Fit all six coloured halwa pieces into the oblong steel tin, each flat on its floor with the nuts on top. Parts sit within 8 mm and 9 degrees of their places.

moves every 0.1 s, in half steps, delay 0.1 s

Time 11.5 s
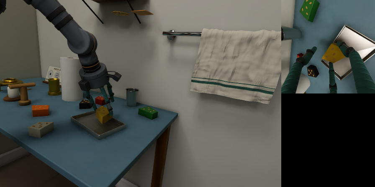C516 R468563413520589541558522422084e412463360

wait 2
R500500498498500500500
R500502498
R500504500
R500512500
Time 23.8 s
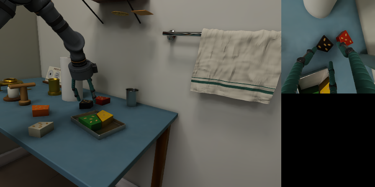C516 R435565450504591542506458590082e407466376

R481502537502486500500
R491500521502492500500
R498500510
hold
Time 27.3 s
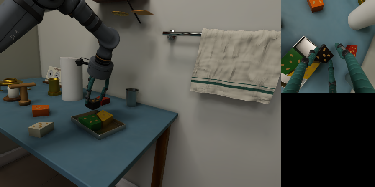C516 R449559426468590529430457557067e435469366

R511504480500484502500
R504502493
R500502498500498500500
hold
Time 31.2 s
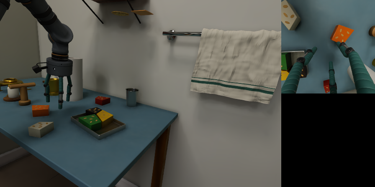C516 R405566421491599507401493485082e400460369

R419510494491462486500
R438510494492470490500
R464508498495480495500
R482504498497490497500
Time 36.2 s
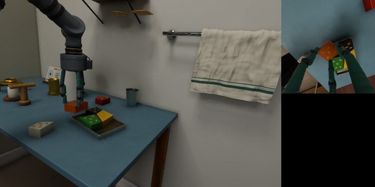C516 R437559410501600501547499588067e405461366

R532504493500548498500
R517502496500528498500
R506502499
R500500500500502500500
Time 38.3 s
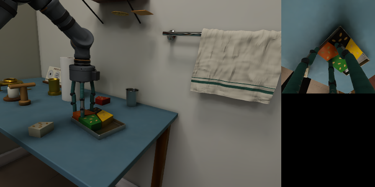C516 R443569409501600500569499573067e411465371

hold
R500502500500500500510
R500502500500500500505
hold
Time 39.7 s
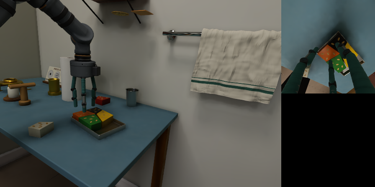C516 R444564418503600506565493576072e410465373

R510498607521482490500
R510500607521482490500
R510500607521480488500
R512502607521482488500
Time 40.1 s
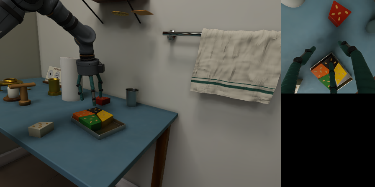C516 R446563438507598519554481582095e411469379

R512502609522482487500
R512502607522482487500
R511502601520484486500
R511502587517486490500
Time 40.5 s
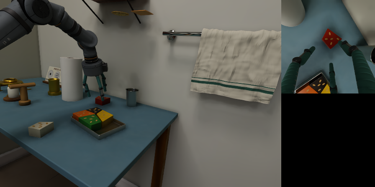C516 R448564464513593535538463585095e413479390

R507502567514488491500
R505502540
R502500519505498497500
R503500507
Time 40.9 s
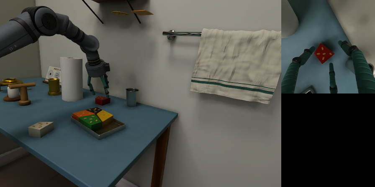C516 R450564476515589542530455584095e413484394

R501500502502500499500
hold
hold
R500506500500498500497
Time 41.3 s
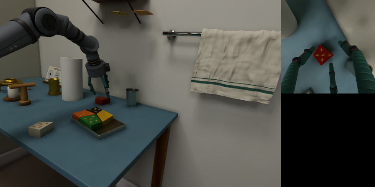C516 R450564477516589544530454583095e413484394

R500514502502498499500
R500522502
R500524500
R500518500
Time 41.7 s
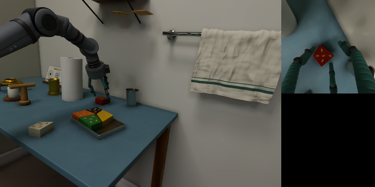C516 R450567477516588545529453583092e413485394

R500510500
hold
hold
R502500500500500500487
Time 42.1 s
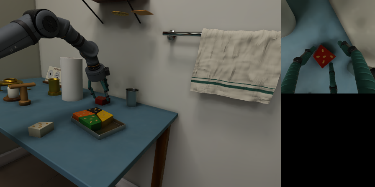C516 R450569477516588545529453583092e413485395

hold
hold
hold
hold
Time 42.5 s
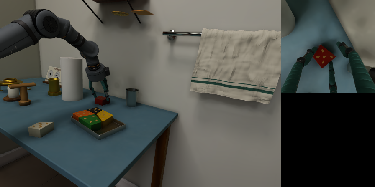C516 R450569477516588545529453583081e413485395

hold
R498492500
R500482498
R502464490500496500500
R507452479500490500500
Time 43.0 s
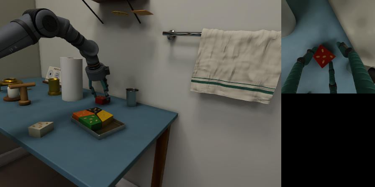C516 R450567477516588545529453583081e413483393

R514454456500476500500
R522464433500464500500
R530478417500458502500
R530490413500454502500
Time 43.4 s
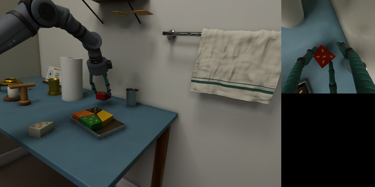C516 R454558466507588547511452587081e420474382

R529498412500452502500
R529500412498454501500
R529500410498454501500
R529500410500454502500
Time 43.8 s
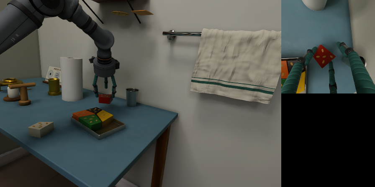C516 R460557447491589546480454586081e432471370

R529500408500454502500
R529500410500454502500
R529500410498454501500
R529502410498454500500
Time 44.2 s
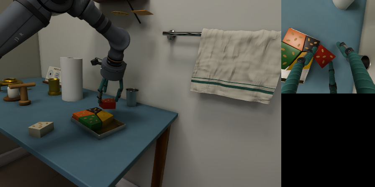C516 R467557427476589540452454574081e444471361

R529504410500454500500
R529504412500454502500
R529506420498460501500
R521506435498466501500
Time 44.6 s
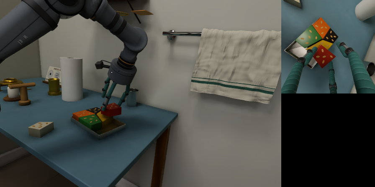C516 R473558408465589529429454554081e454474354

R512504456500476500500
R508504475500488500500
R505504489
R500502498498498500500
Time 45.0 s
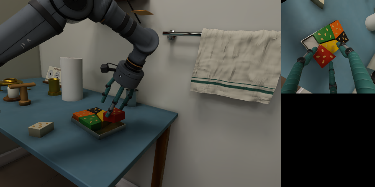C516 R476559399461589523422454543081e458476352

R500500500
R500500500
hold
hold
hold
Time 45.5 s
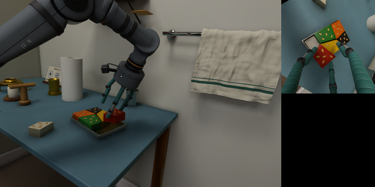C516 R476559399461589523422455543081e458476352

hold
R500500502502500500500
R500502502
R500506502
R498514501
R498524501
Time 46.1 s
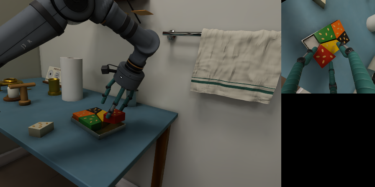C516 R476561399461589523422454543081e458477352

R500528500
R500528500
R502524500
R502520499
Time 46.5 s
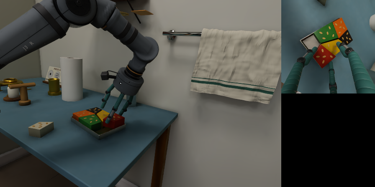C516 R475567400460589523422454543081e459479354

R502510499
R502504500
hold
hold
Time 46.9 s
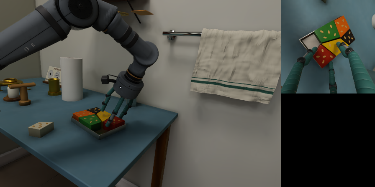C516 R476569400460589523422454543081e460480354

R502502500500500500505
hold
R500500500
hold
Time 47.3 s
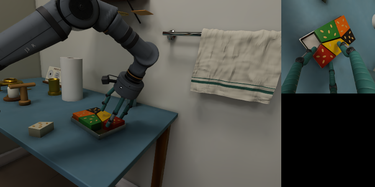C516 R476569400460589523422454543086e460480354

hold
hold
R500494500
R500486500
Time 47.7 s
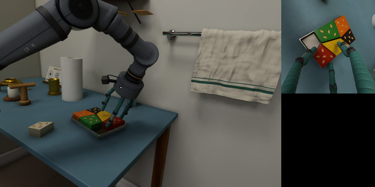C516 R476568400460589523422454543086e460479354

R498480500500498498500
R494476499
R477480495502492492500
R456488488506484485486
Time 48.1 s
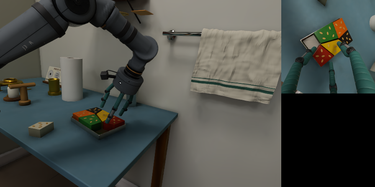C516 R474564399462590523420456540086e456475353

R432494482505478479500
R419498477504472474500
R413500476502470474500
R413502476500468475500
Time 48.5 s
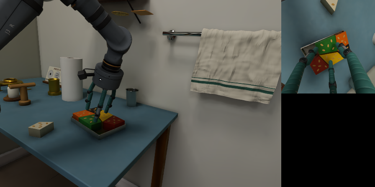C516 R457563395476595521407471522072e437462348

R411504475497466477500
R413504476495468478500
R412506473492466480500
R414510474490466481500
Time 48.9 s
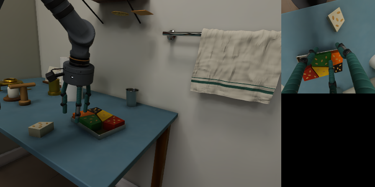C516 R440564390488598515401487501072e421456345

R416514474488468483500
R419516477487468485500
R431512480488472489500
R448510484489480493500
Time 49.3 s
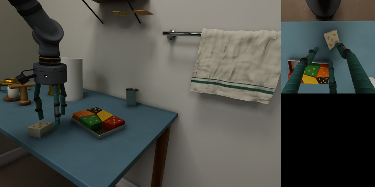C516 R421567385499600505403500475072e403454342

R467508490493488496500
R484506496496494499500
hold
hold
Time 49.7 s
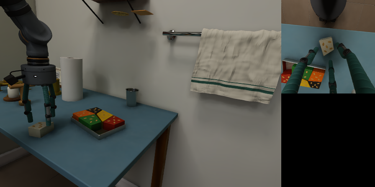C516 R416569383501600501405501469072e400454343

R500500500
hold
hold
R500502500500500500496
R500504500
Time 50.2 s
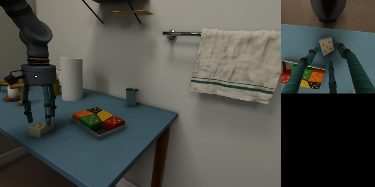C516 R416569383501600501405501469072e401454343

R500506500
R500508500
R500508500
R500506500
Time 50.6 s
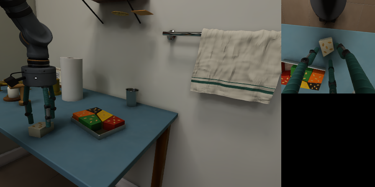C516 R416570383501600501405501469068e401454345

R500504502
hold
hold
R500500498500500500487
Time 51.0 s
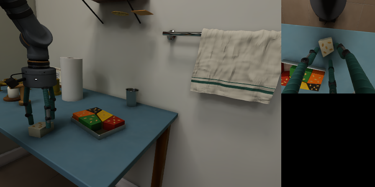C516 R416571384501600501405501469068e401454345

hold
hold
hold
hold
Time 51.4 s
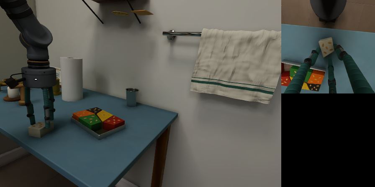C516 R416571383501600501405501469056e401454345

hold
R500492500
R502480500
R510464502500502500500
R524454503500506500500
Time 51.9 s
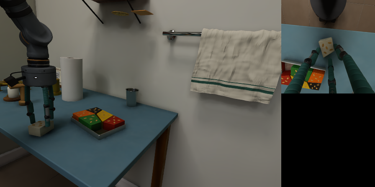C516 R416568383501600501405501469056e400454342

R554456504500514500500
R581464506500520502500
R597478508498524501500
R603492507498526500500
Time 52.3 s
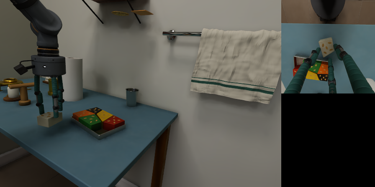C516 R430559384500600501402500481056e407454341

R603498509500526498500
R603500507500526498500
R603502507500526498500
R601504509500526498500
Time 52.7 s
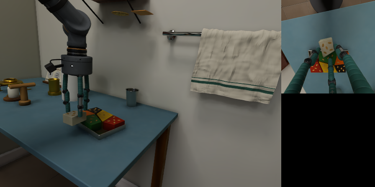C516 R453558386500600500400500501056e421457348

R588504508500522498500
R572504507500518498500
R548504505501512496500
R528504502501508496500
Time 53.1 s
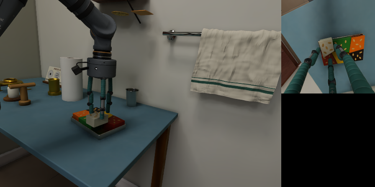C516 R469559387500600500401500515056e431461351

hold
R502500500
hold
hold
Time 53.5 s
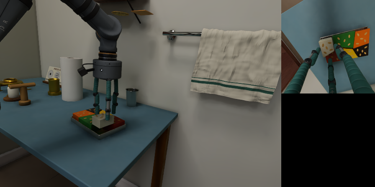C516 R473560388501600500402501519056e433462352

hold
R498500500502500500500
hold
R500502498502500499500
R500506500
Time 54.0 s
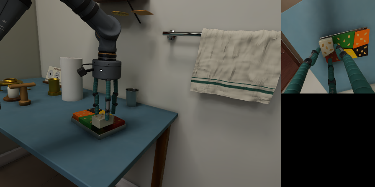C516 R473560388501600501402501519056e433461352

R498514501
R500522502
R501528502
R500528500
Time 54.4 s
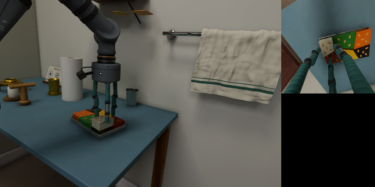C516 R473563388502600502402501519056e433462352

R500524500
R500516500
R500510498
R500504498
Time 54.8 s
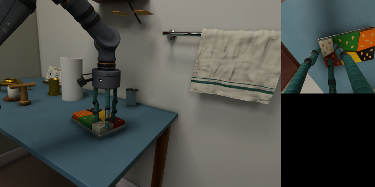C516 R473568388502600502402501519056e435463354

hold
hold
R500504500500500500506
hold
